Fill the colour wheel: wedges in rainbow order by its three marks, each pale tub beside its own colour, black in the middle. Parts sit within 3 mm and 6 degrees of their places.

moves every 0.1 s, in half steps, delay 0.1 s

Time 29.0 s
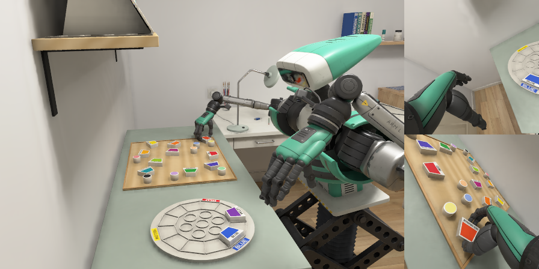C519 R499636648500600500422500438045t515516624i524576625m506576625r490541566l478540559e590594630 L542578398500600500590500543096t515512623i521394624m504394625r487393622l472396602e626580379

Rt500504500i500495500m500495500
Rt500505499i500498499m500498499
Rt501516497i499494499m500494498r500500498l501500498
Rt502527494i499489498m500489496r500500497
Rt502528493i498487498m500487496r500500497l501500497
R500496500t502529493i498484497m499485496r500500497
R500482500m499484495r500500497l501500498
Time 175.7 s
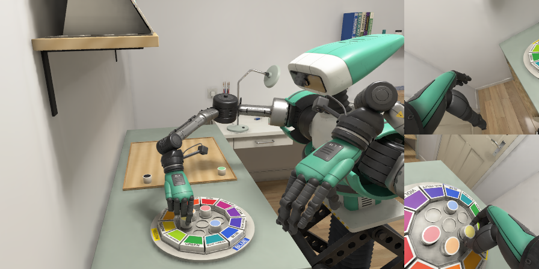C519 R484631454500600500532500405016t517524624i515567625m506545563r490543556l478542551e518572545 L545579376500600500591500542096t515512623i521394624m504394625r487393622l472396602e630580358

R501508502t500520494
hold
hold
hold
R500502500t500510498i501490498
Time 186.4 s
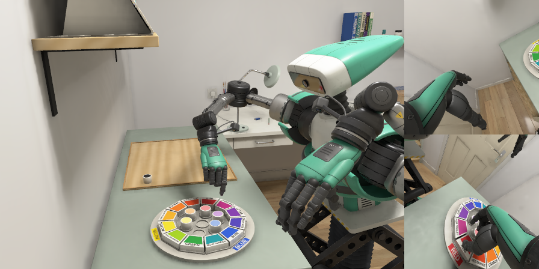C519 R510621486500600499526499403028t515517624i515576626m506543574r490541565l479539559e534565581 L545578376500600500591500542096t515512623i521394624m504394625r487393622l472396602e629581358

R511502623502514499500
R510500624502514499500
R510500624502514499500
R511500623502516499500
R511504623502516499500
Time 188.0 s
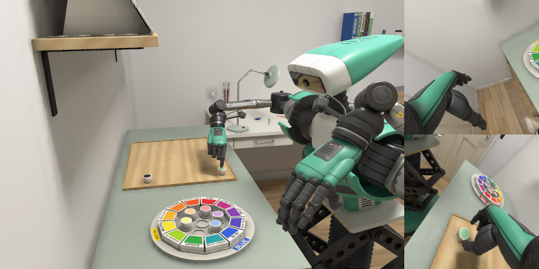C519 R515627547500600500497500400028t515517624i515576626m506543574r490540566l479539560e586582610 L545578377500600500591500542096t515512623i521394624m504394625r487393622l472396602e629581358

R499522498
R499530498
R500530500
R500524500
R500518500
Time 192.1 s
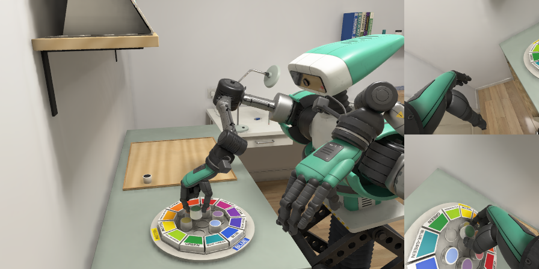C519 R492623450500600500401500514017t515524624i515567626m506545562r489542556l478541551e521557530 L545579376500600500591500542096t515512623i521394624m504394625r487393622l472396602e630580358

R506530478
R501532493
R500522500
hold
hold
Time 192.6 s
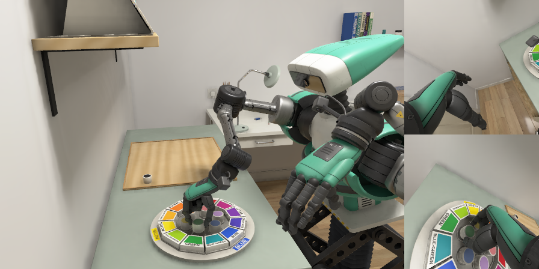C519 R493629447500600500402500520017t515524624i515567626m506545562r489542556l478541551e520560525 L545578377500600500591500542096t515512623i521394624m504394625r487393622l472396602e630580358

hold
R501504502
R499508503
R499514503
R501514502
R501514502
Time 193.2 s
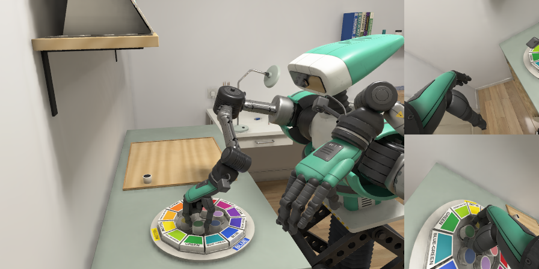C519 R493631447500600500402500519017t515524624i515567626m506545562r489542556l478541551e520562525 L545579376500600500591500542096t515512623i521394624m504394625r487393622l472396602e630580358

R500514500
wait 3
R500504500t501515496i502484495
Rt501505499i501495499
Rt500499500i500501500
R503500501t500499500i500501500
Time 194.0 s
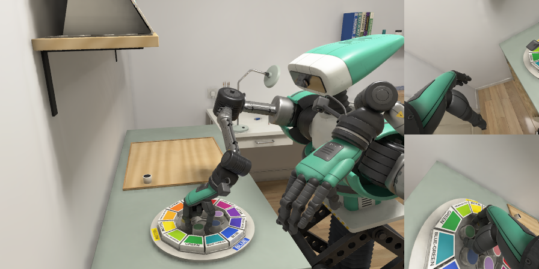C519 R493633447500600500402500519018t515523624i515568626m506545562r489542556l478541551e520563525 L545578377500600500591500542096t515512623i521394624m504394625r487393622l472396602e630580358

R501494502t500499500i500502500
R500484500t500498500i500502500
R500470500t500495500i500507500m500500502r500499501l500499501
R499460503t500494500m500499506r501497503l501498503e505476507
R493454514t500497500m500498507r500499506l501498505
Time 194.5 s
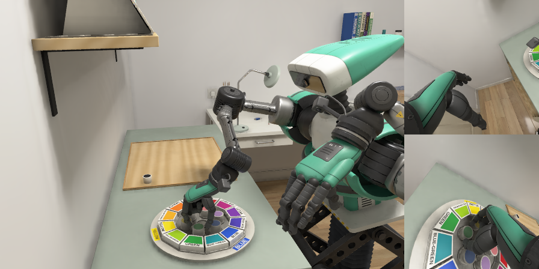C519 R493629447500600500402500519025t515519624i515574626m506545564r490542556l478541552e520562525 L545579376500600500591500542096t515512623i521394624m504394625r487393622l472396602e630580358

R483456527m500499507r500499504
R474468546m500500505r500500503
R462482564m500501504r500501504l500500502
R450492587r500500504e501492580
R441496601r500500502l500500502e505496589
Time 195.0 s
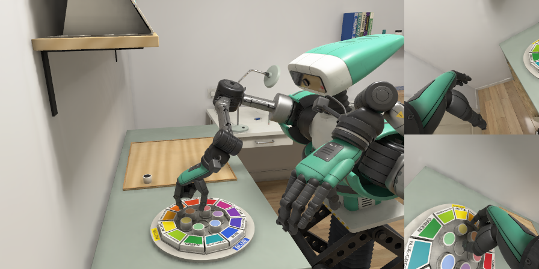C519 R487622457500600500402500519028t515517624i515576626m506544573r490541563l478539557e520557535 L545579376500600500591500542096t515512623i521394624m504394625r487393622l472396602e630580358

R436498610500502500500r500500502e510502596
R436500610l501500502e515506591
R435498608r500500501e520508587
R437498607e523508579
R438502609e525512574
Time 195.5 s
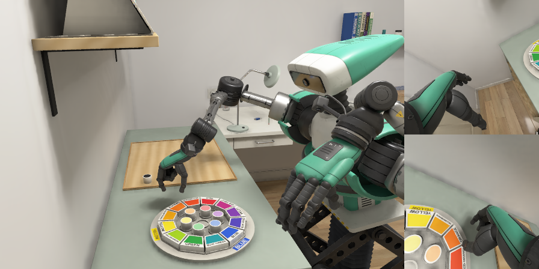C519 R471621485500600500402500520028t515517624i515576626m506544574r490540566l479539559e523558557 L545578377500600500591500542096t515512623i521394624m504394625r487393622l472396602e630580358

R436500610e526512567
R436500610e525516559
R436500610e524516551
R435502608e523514544
R438508605e519514535
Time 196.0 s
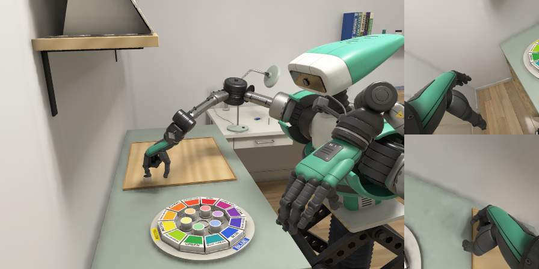C519 R453622515501600500402501520028t515517624i515576626m506544574r490540566l479539560e531562576 L545578377500600500591500542096t515512623i521394624m504394625r487393622l472396602e630580358

R446514593
R455518578
R468520557
R478520540
R489514520
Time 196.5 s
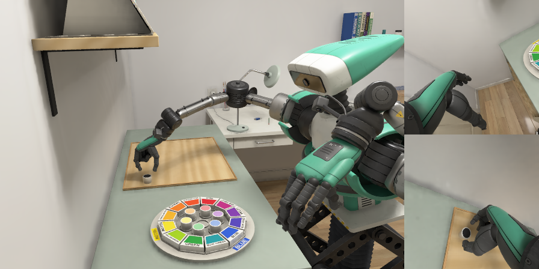C519 R443626533501600500402501520028t515517624i515576626m506544574r490540566l479539560e533566581 L545578377500600500591500542096t515512623i521394624m504394625r487393622l472396602e630580358

hold
hold
hold
hold
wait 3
R501510497
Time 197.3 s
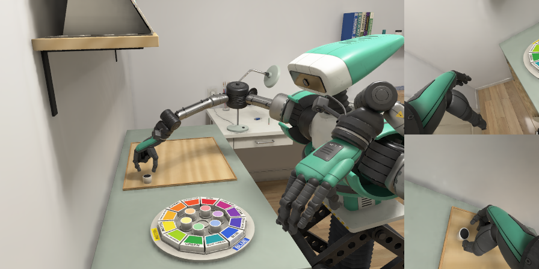C519 R442627534500600500402500520028t515517624i515576626m506544574r490540566l479539560e533566581 L545578377500600500591500542096t515512623i521394624m504394625r487393622l472396602e630580358

R501522497
R500530500
R501530502
R500524500
R500518500
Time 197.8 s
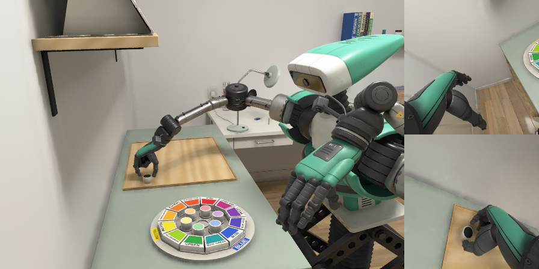C519 R442634534501600500402501520028t515517624i515576626m506544574r490540566l479539560e533569580 L545579377500600500591500542096t515512623i521394624m504394625r487393622l472396602e630580358

hold
hold
hold
Rt500503501i500496500
Rt500505501i500494500
Rt500505500i500494500
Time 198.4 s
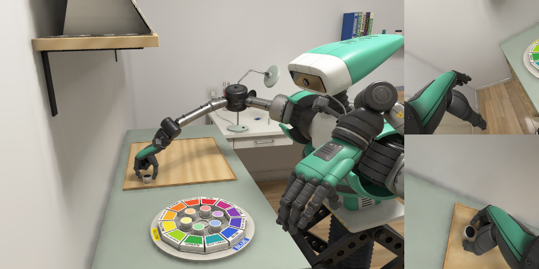C519 R442635534500600500402500520026t515519625i515574626m506544574r490540566l479539560e533569580 L545578377500600500591500542096t515512623i521394624m504394625r487393622l472396602e630580358

Rt500506500i500494500
Rt500506500i500494500
Rt500502500i500496500
Rt500507498i501491498r500500499l500500499
Rt501515496i502484495m500500497r500500497l500500498
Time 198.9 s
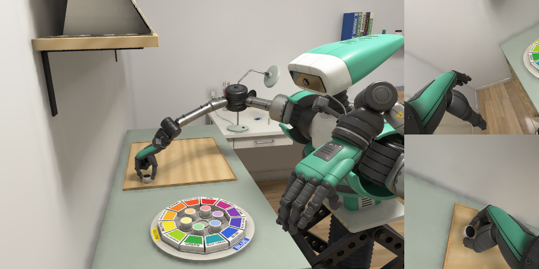C519 R442634534500600500402500520018t515523625i515569626m506544574r490540566l479539560e533569580 L545578377500600500591500542096t515512623i521394624m504394625r487393622l472396602e630580358

R500498500t501521494i503479493l501500497
R502482499t502521494i503481494m500500497r500500497e503490501
R503464497t502522494i504480494m500500497r500500497l501501497e505482502
R510454487m500500497r500500497e504478500
R519454474m500500497r500500497l500500498
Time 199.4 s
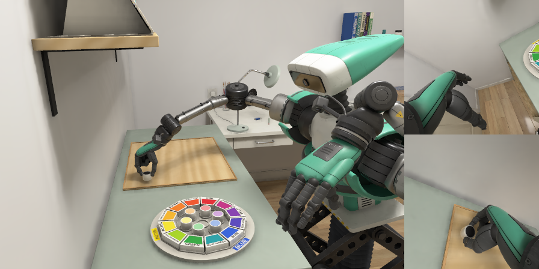C519 R442630533500600500402500520016t515524624i516567626m506544569r490540562l479540555e533567581 L545578377500600500591500542096t515512623i521394624m504394625r487393622l472396602e630580358

R532454454m500500497r500500497l500500498
R544458435
R560470416i501479493m500500497r500501497l500501498
R570484400e486478473
R575494392e482474464
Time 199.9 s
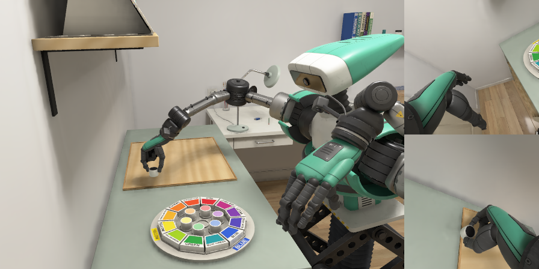C519 R455621515500600500402500520016t515524624i515567625m507544564r490541557l479540552e532562578 L545579377500600500591500542096t515512623i521394624m504394625r487393622l472396602e630580358

R577498391m500501498r499501499l500501499
R578500393
R578500393e471486438
R576500393r500502499e472482429
R575498392e474484420
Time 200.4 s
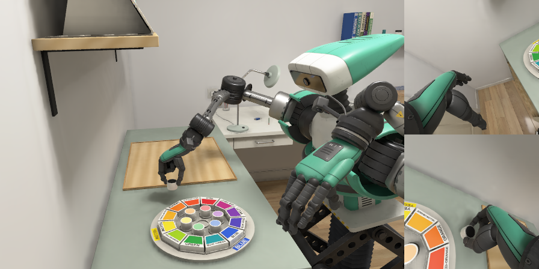C519 R472620491500600500402500520017t515524624i515567625m507545562r490542556l478541551e527558567 L545579377500600500591500542096t515512623i521394624m504394625r487393622l472396602e630580358

R577500391e476488414
R576502393e480490406
R567506408
R555514424
R539520444
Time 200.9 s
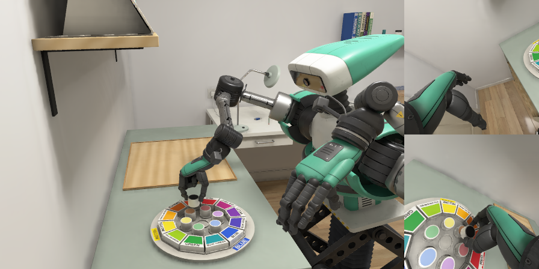C519 R490621465500600500402500520017t515524624i515567625m507545562r490543556l478541551e522555546 L545579376500600500591500542096t515512623i521394624m504394625r487393622l472396602e630580358

R527524462
R516530480
R506532493
R500522500
hold
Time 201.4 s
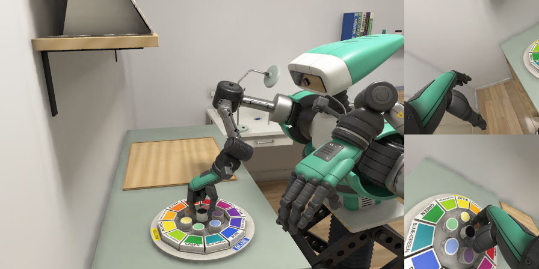C519 R495628458500600500402500520017t515524624i515567625m507545562r490543556l478541551e520559536 L545579376500600500591500542096t515512623i521394624m504394625r487393622l472396602e630580358

hold
R501500502
hold
R500502500
R500504500
R501510502e501496497
R501514502
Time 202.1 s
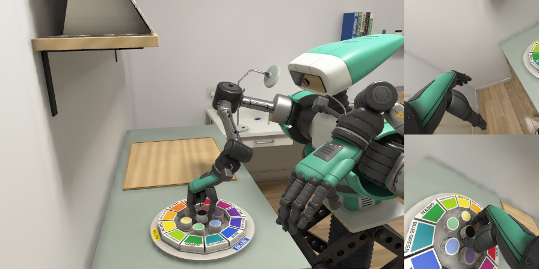C519 R495630458500600500402500520017t515524624i515567625m507545562r490543556l478541551e520559536 L545579376500600500591500542096t515512623i521394624m504394625r487393622l472396602e630580358

R500516500
R500516500
R500512500
hold
hold
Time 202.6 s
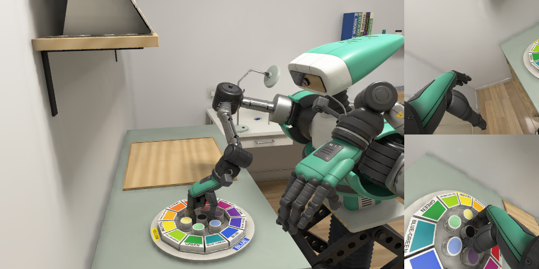C519 R495633459500600500402500520017t515524624i515567625m507545562r490543556l478541551e520560536 L545578377500600500591500542096t515512623i521394624m504394625r487393622l472396602e630580358

Rt501516496i503484496
R500504500t500505499i501495499
Rt500499500i500501500
R500502500t500499500
R501494502t500498500i500501500
R501484502t500498500i500502500
R500470500t500495500i500506500m500499502r500499501l500499501
R502458499t500495500i500507500m500499506r500499502l501498503
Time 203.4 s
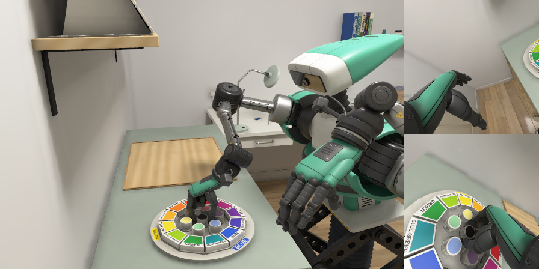C519 R495631459500600500402500520022t515521625i515570626m507545563r490543556l478541551e520559536 L545579376500600500591500542096t515512623i521394624m504394625r487393622l472396602e630580358

R500446500t500497500r500498506l501498505
R501438502i500502500m500500506r500499504
R508432508m500500506r500497504e513466514 Le500500500
R518430516r500498504l500500502e514462522
R530430529m500500503e516462532
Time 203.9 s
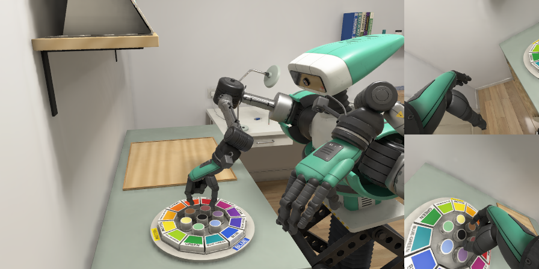C519 R496617460500600500402500520028t515517624i515576626m507544572r490540562l479539556e522552539 L545579376500600500591500542096t515512623i521394624m504394625r487393622l472396602e630580358

R540432537l500500502
R554450549r500501501
R562472558r500501501l500500502
R557490556r500501501
R546496548
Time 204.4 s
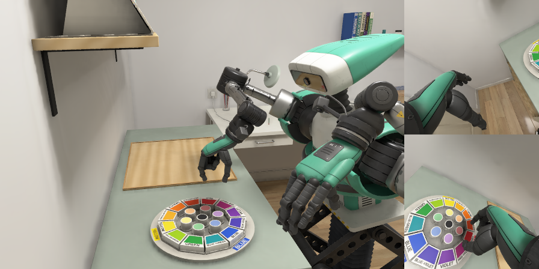C519 R508604471500600499402500520028t515517625i515576626m507544574r490540565l478539559e526547552 L545579376500600500591500542096t515512623i521394624m504394625r487393622l472396602e630580358

R536500534
R525500522
R514500512
R504500505
hold
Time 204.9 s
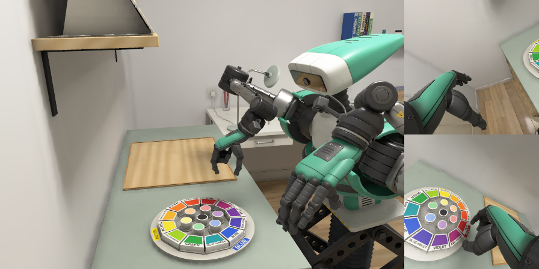C519 R515604477500600500402500520028t515517625i515576626m507544574r490540566l478539559e527547556 L545578377500600500591500542096t515512623i521394624m504394625r487393622l472396602e630580358

hold
hold
hold
hold
hold
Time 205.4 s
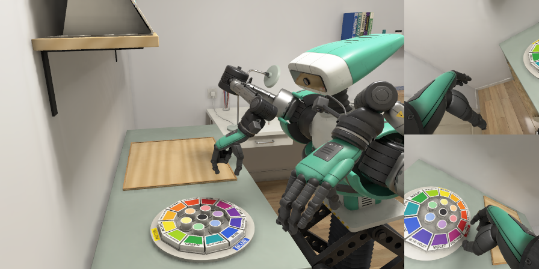C519 R515605477500600500402500520028t515517625i515576626m507544574r490540566l478539559e527547556 L545578377500600500591500542096t515512623i521394624m504394625r487393622l472396602e630580358

hold
hold
hold
hold
hold
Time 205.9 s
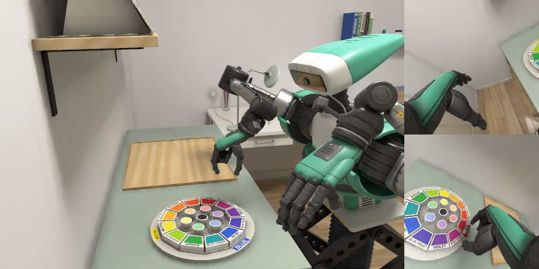C519 R515605477500600500402500520028t515517625i515576626m507544574r490540566l478539559e527547556 L545578377500600500591500542096t515512623i521394624m504394625r487393622l472396602e630580358

done
